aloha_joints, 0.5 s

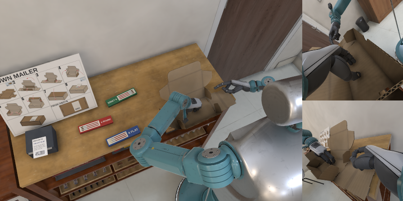R joints 5 25 -6 92 93 -60 -10, 413 -145 844, -23 86 -46, 96 28 5, 0, tips 33 78 95, 29 110 122, 5 40 64. L joints 48 33 -68 100 66 -55 -34, 414 50 817, 9 0 -100, -6 100 0, 35, tips 15 -21 124, 21 -68 125, 5 -72 125. Torso joints 326. Base. Camera -40 516 1964, 45 -23 -87, -40 -91 3
[0.844, 0.580, -1.185, 1.749, 1.152, -0.952, -0.590, 0.36, 0.015, -0.021, 0.124, 0.021, -0.068, 0.125, 0.005, -0.072, 0.125, 0.095, 0.441, -0.111, 1.600, 1.629, -1.046, -0.174, 0.00, 0.033, 0.078, 0.095, 0.029, 0.110, 0.122, 0.005, 0.040, 0.064, 0.326, 0.000, 0.000, 0.000]

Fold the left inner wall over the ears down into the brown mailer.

[0.830, 0.576, -1.195, 1.718, 1.148, -0.937, -0.613, 0.34, 0.016, -0.023, 0.124, 0.021, -0.071, 0.126, 0.005, -0.071, 0.125, -0.034, 0.276, -0.038, 1.571, 1.710, -0.890, -0.212, 0.00, 0.033, 0.078, 0.095, 0.029, 0.110, 0.122, 0.005, 0.040, 0.065, 0.325, 0.000, 0.000, 0.000]
